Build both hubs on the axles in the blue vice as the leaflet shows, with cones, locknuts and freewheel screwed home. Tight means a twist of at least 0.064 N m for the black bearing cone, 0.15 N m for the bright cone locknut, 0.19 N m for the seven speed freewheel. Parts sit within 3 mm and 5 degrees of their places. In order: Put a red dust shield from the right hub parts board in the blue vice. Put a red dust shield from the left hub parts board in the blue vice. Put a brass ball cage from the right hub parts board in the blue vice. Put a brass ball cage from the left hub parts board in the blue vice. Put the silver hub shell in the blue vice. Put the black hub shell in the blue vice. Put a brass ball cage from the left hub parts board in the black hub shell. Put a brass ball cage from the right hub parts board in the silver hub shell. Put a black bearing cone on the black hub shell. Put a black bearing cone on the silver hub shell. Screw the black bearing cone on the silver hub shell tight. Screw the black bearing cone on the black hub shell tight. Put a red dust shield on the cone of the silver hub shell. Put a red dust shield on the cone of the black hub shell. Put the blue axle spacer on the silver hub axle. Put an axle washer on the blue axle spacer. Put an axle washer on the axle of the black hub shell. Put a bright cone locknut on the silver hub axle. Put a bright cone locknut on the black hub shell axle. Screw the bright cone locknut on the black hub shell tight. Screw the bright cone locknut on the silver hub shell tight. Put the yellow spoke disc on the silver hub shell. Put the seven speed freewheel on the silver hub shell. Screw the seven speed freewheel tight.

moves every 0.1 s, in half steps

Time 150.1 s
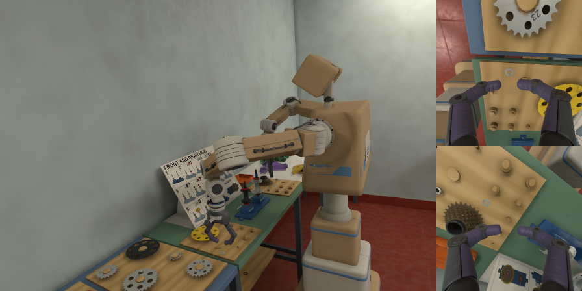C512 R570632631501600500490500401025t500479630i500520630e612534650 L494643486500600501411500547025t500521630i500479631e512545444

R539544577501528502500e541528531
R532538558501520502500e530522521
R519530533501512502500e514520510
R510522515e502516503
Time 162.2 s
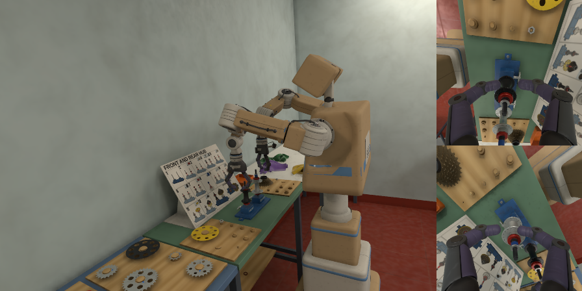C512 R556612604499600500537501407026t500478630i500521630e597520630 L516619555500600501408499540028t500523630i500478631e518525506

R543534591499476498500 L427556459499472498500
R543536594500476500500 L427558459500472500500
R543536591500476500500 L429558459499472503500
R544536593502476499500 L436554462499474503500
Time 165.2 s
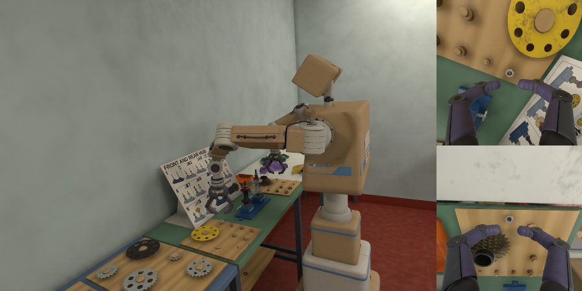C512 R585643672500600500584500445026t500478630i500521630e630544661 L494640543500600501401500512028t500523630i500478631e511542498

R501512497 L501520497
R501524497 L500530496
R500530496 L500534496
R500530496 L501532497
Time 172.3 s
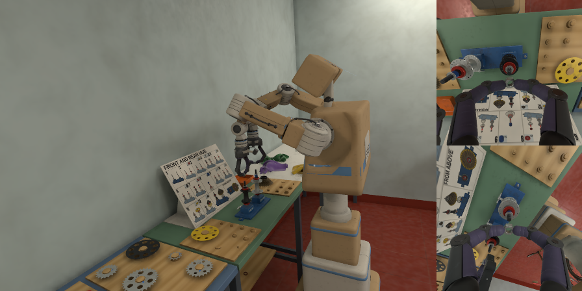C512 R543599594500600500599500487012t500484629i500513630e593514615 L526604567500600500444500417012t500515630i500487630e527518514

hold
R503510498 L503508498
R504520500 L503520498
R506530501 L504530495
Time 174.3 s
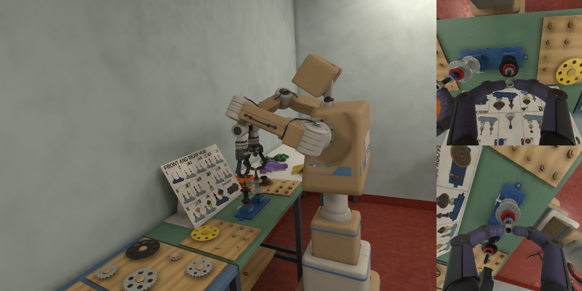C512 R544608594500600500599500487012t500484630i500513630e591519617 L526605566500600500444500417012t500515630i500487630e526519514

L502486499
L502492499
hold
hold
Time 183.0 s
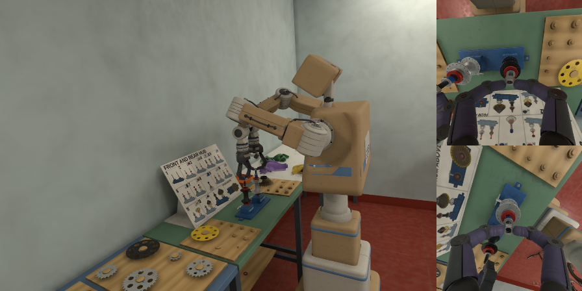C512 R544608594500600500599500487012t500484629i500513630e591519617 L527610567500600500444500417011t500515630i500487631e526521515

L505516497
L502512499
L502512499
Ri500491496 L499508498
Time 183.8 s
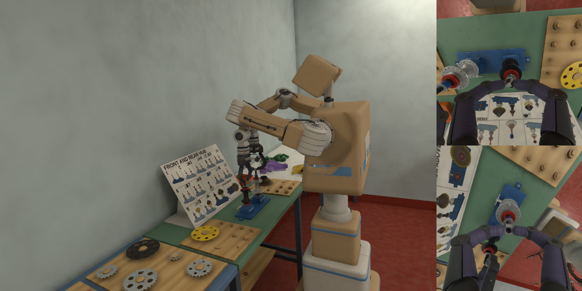C512 R544608594500600500599500487012t500484629i500513630e591519617 L528613566500600500444500417013t500515630i500486631e525523515

Lt500494497i500510495
L502498499i500511494
L502490499
L502480499t500493497i500512494
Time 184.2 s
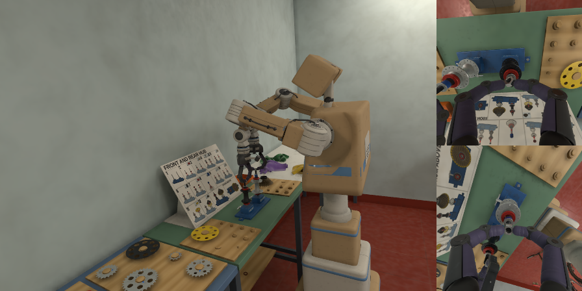C512 R544608594500600500599500487012t500484629i500513630e591519617 L528612566500600500444500417013t500515630i500486631e525523515

L502468499
L503462498
L503466498
L503474498
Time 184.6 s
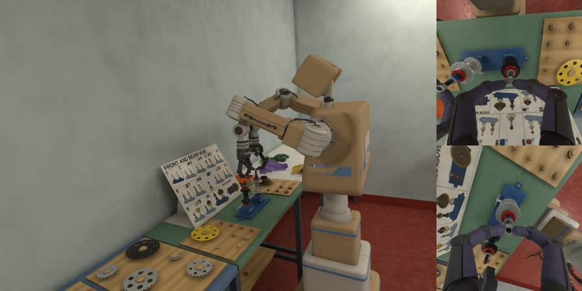C512 R544608594500600500599500487012t500484629i500513630e591519617 L528605566500600500444500417013t500516631i500486631e526519514

L502484499
hold
hold
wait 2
L497508499
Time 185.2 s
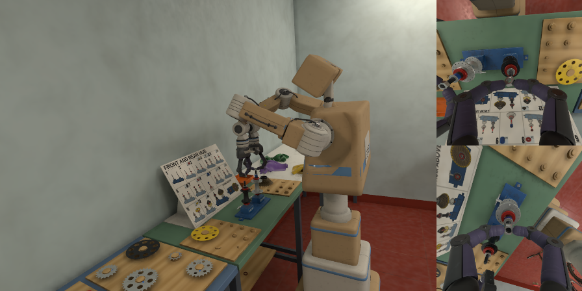C512 R544608594500600500599500487012t500484629i500513630e591519617 L528604566500600500444500417013t500516631i500486631e527518514

L493518500
L488528500
L489530502
L494524502
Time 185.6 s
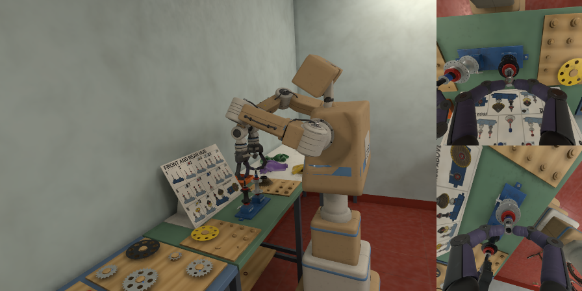C512 R544608594500600500599500487012t500484629i500513630e591519617 L525609567500600500445500417013t500516631i500486631e526522515

L501520497
L503516498
hold
L505508497
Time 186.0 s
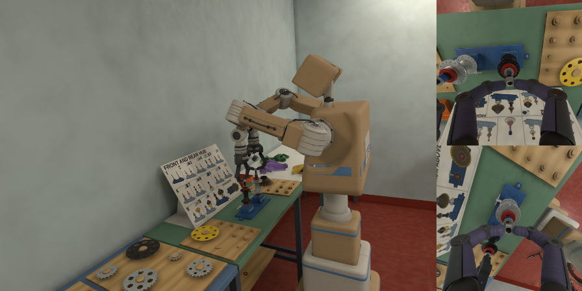C512 R544608594500600500599500487012t500484629i500513630e591519617 L525612567500600500445500417011t500515630i500487629e525523516

hold
hold
hold
L502494496
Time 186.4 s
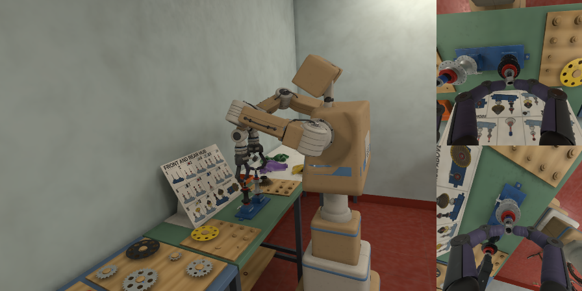C512 R544608594500600500599500487012t500484629i500513630e591519617 L525612567500600500444500417011t500515630i500487630e525523516

L502484496
L502470496t500493495
L501462497
L502466499
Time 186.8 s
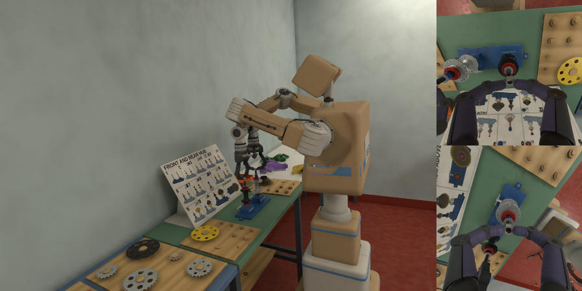C512 R544608594500600500599500487012t500484629i500513630e591519617 L525608567500600500444500417011t500515630i500487630e526521515

L503474501
L503484498
L503492498
hold
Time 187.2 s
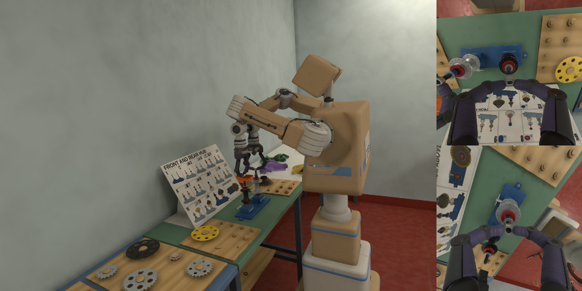C512 R544608594500600500599500487012t500484629i500513630e591519617 L525604567500600500444500417011t500515630i500487630e526519514

hold
hold
L510498489
L517500478e494490487
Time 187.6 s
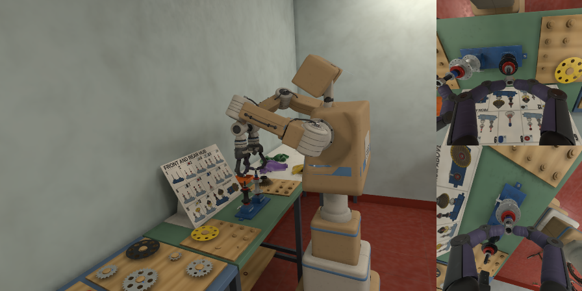C512 R544608594500600500599500487012t500484629i500513630e591519617 L526604566500600500445500417011t500515630i500487630e526519514

L528502461e484492475
L539506445
L549520431
L550536429
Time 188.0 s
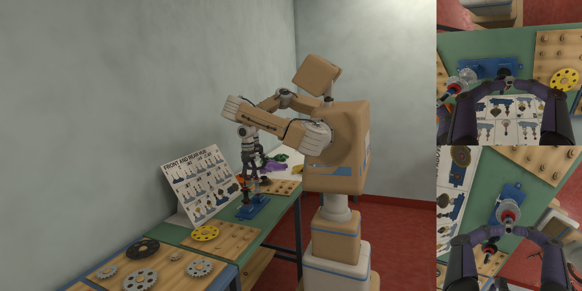C512 R544608594500600500599500487012t500484629i500513630e591519617 L534608555499600501444500417011t500515630i500487630e521518507

L543560440
L531582459
L518596479e486564516
L508604490e493570523
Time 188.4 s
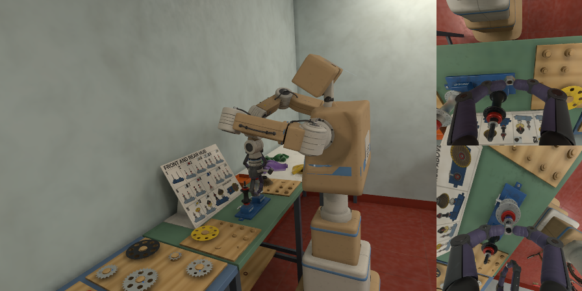C512 R544608594500600500599500487012t500484629i500513630e591519617 L539626547500600500444500417011t500515630i500487630e517528505

L503602498
L502600499
L502588499
L502578499
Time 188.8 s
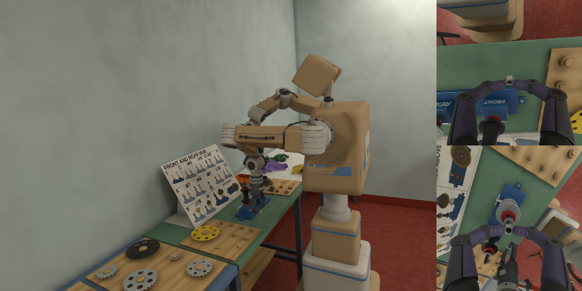C512 R544608594500600500599500487012t500484629i500513630e591519617 L539646547500600500444500417011t500515630i500487631e516543509

L502556499
L502540499
L501524502
L503516501t500495497i500508497
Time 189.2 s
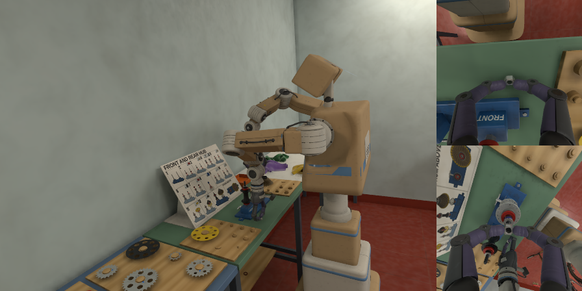C512 R544608594500600500599500487012t500484629i500513630e591519617 L539654547500600500444500417011t500515630i500487631e517551511

Lt500498499i500503499
Lt500501500i500499500
L500500500t500503500i500497500
Lt500506500i500494500
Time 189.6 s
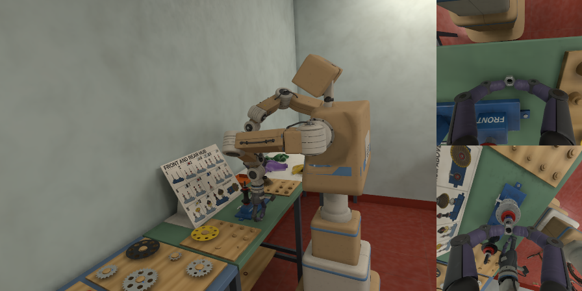C512 R544608594500600500599500487012t500484629i500513630e591519617 L539655547500600500444500417015t500517629i500485630e517552511

Lt500508500i500491500
Lt500504500i500494500
hold
hold
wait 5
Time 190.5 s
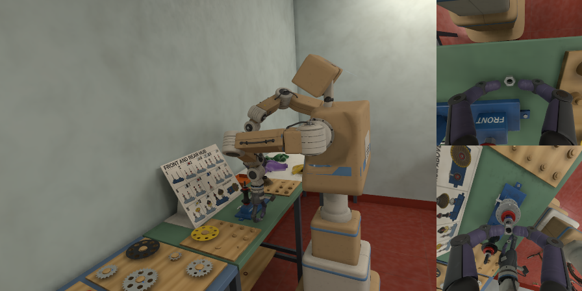C512 R544608594500600500599500487012t500484629i500513630e591519617 L539655547500600500444500417027t500522630i500478631e517552511

L504500495
L506504494
hold
L503500498
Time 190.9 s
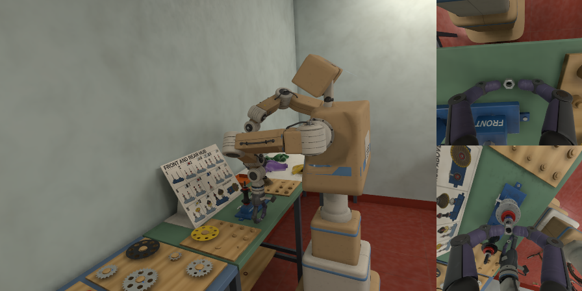C512 R544608594500600500599500487012t500484629i500513630e591519617 L539656547500600500444500417027t500522630i500478631e517552510

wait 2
L503496498
L505496497t500494500i500505500
hold
Li500505500
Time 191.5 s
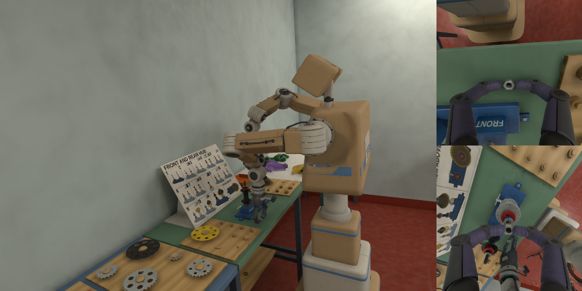C512 R544608594500600500599500487012t500484629i500513630e591519617 L540655546500600500444500417019t500518630i500482630e517552510

Lt500497500i500504500
hold
Lt500501499i500503498
Lt500499498i500507496
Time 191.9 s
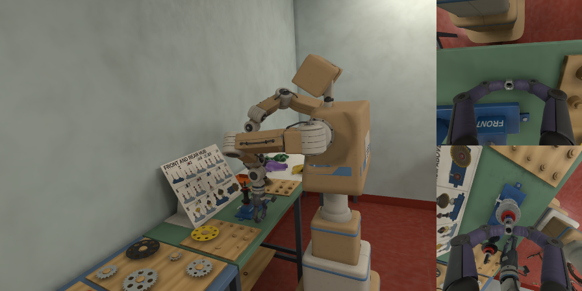C512 R544608594500600500599500487012t500484629i500513630e591519617 L540655546500600500444500417015t500516630i500485630e517552510

Lt500496497i500509495
Li500507497
Lt500494498i500508498
Li500508497
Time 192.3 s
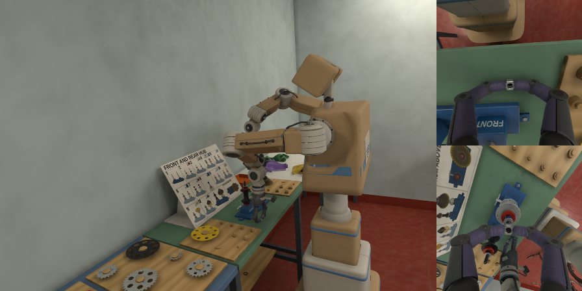C512 R544608594500600500599500487012t500484629i500513630e591519617 L540655546500600500444500417012t500516629i500487629e517552510

Lt500494498
Li500509496
hold
hold
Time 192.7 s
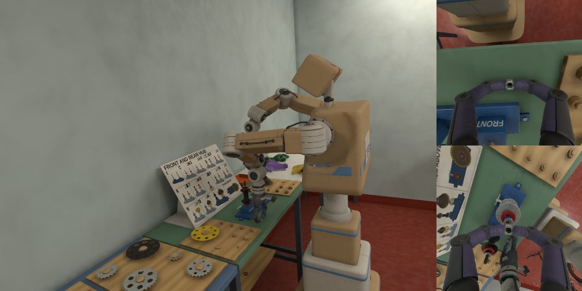C512 R544608594500600500599500487012t500484629i500513630e591519617 L540655546500600500444500417012t500515629i500487630e517552510

L502490499e502490503
L502478499
L503462501
L501448502
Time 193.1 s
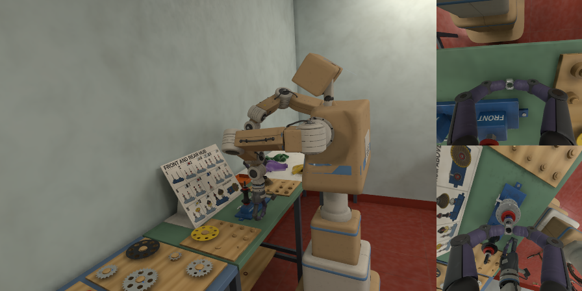C512 R544608594500600500599500487012t500484629i500513630e591518617 L540652546500600500444500417012t500515629i500487630e517549510

Rt500505498i500490494 L494426513
L488412522
L483404530t500494497i500510495
L479398537e514430503
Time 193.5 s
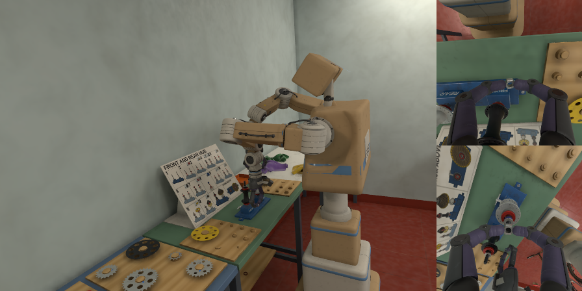C512 R544608594500600500599500487012t500484630i500513630e591518617 L537635550500600501444500417011t500515630i500487630e517537509

L480400539e521432508
L480398539e526432507
L478396540e528440511
L477402538e532444513
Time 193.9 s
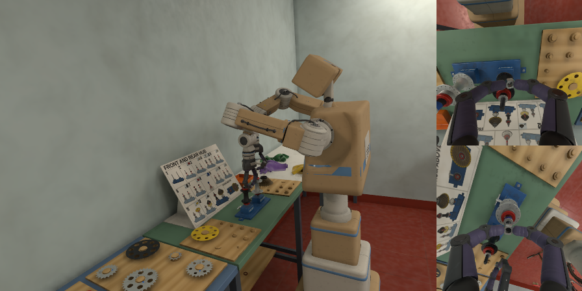C512 R544608594500600500599500487012t500484630i500513630e591519617 L532614559500600500444500417011t500515630i500487630e521523510

L479418537e535454518
L479440534e537462521
L480474524e526482522
L484502515
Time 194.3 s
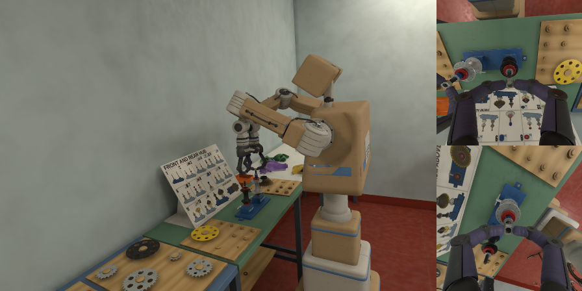C512 R544608594500600500599500487012t500484630i500513630e591519617 L527602566500600500444500417011t500515630i500487630e528515513

L492514505
L498508501
hold
L502498499
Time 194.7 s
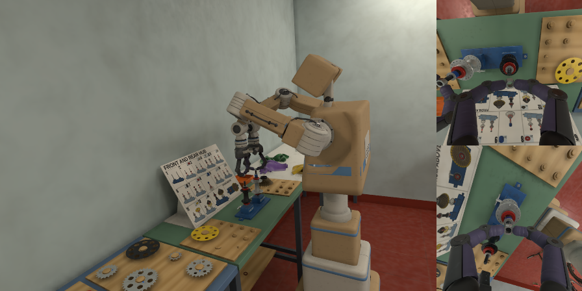C512 R544608594500600500599500487012t500484630i500513630e591519617 L526604567500600500444500417011t500515630i500487630e528516514

hold
hold
hold
L503510498
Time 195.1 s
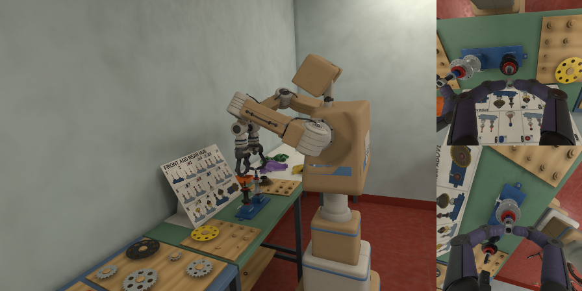C512 R544608594500600500599500487012t500484630i500513630e591519617 L526604567500600500444500417011t500515630i500487630e528516514

L503522498
L503528498
L503530501
L504526500
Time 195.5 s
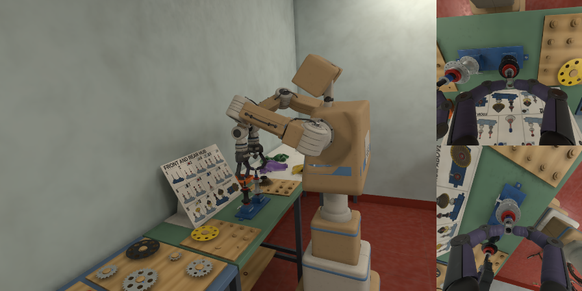C512 R544608594500600500599500487012t500484630i500513630e591519617 L526610567500600500444500417011t500515630i500487630e527520515

L503518498
L503510498
L503510498
L503508498
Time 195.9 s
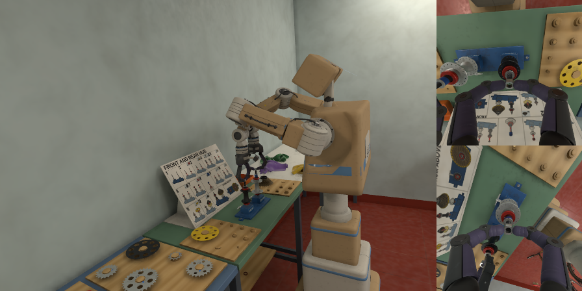C512 R544608594500600500599500487012t500484630i500513630e591519617 L526612567500600500444500417012t500515628i500486630e526521516

hold
Rt500506497i500491495 L503506498
hold
hold
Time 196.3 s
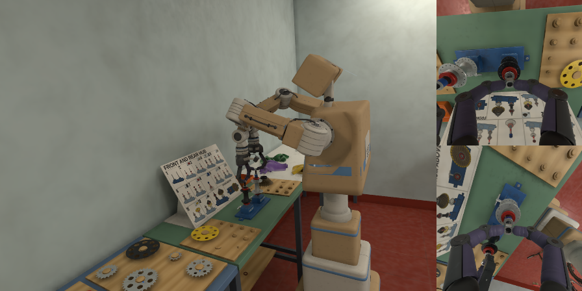C512 R544608594500600500599500487012t500484630i500513630e591519617 L526613567500600500444500417012t500515629i500487630e526522516

hold
L503500498
L505500497
hold
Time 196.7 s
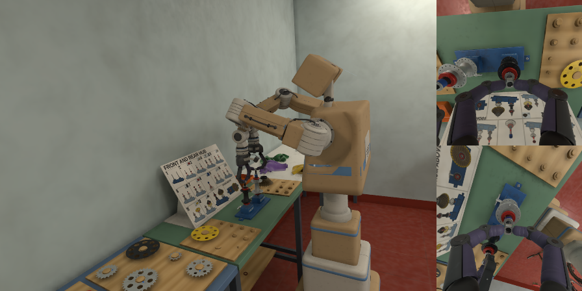C512 R544608594500600500599500487012t500484630i500513630e591519617 L526613567500600500444500417011t500515629i500487630e526522515

hold
L503496498
hold
hold
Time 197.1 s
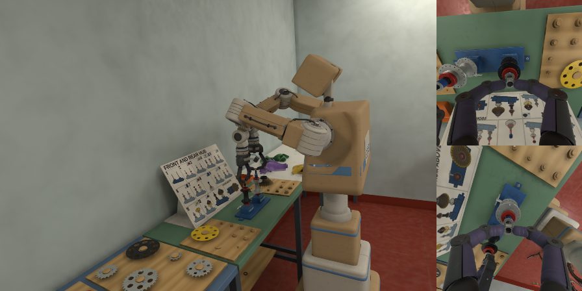C512 R544608594500600500599500487012t500484630i500513630e591519617 L526613567500600500444500417011t500515630i500487630e526522515

R503506501 L503504498
R503516501 L503512498
R502520499 L502516499
R502516499 L502514499
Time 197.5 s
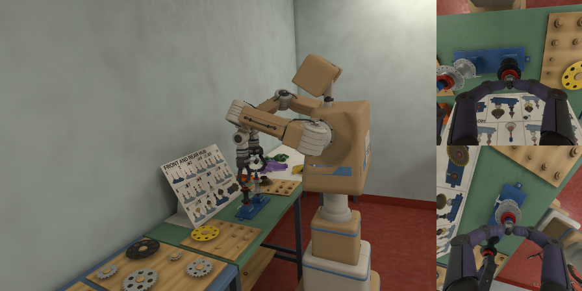C512 R544611594501600500599499487012t500484630i500513630e590521617 L526616567500600500444500417011t500515630i500487630e525523516

R503510501 L502510499
R503504501 L502506499
R503502501
hold
hold
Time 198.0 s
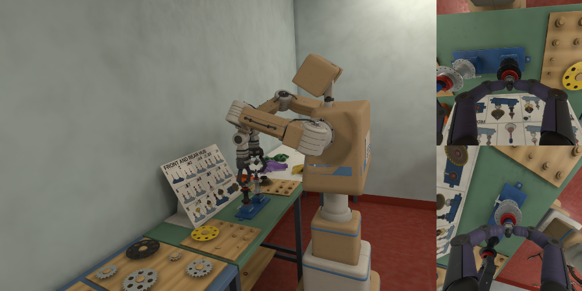C512 R544612594500600500599500487012t500484629i500513629e590522617 L526616566500600500444500417011t500515629i500487630e525524516

hold
R503500501500542500500t500510495i500486492 L502504499500542500500t500490496i500516491
R503500501500586500500t500514492i500480487 L502504499500586500500t500486493i500522486
R503500501500608500500i500479487 L502504499500608500500i500523485e516480507
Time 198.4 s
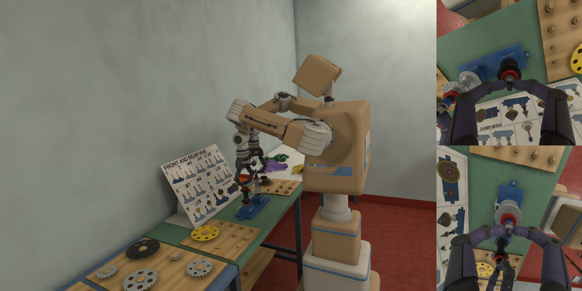C512 R544612594500600500592500461011t500485629i500513629e589523618 L526616566500600500424500435011t500515629i500487630e526523516

R503500501500610500500t500514491i500478486e498512504 L502504499501610502500
R503500501501612502500t500514492e500502500 L503504501501610502500
R504498502501610502500e500498500 L503504501498608501500
R504498502500610500500e500500500 L503504501498610501500e507498507
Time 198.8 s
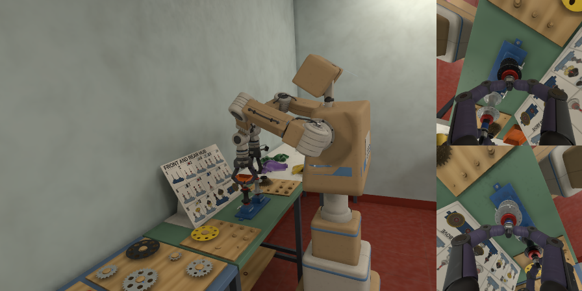C512 R544612594500600500529500404011t500485629i500513630e589525618 L526616566500600500401500516011t500515629i500487630e530518517

R504500502500608500500e499502498 L504504500500608500500e498508504
R504500502500610500500e499502498 L506504501500610500500
R504500502500612500500e499502498 L506504501500610500500e500506504
R505500504500612500500e499502498 L506504501500612500500
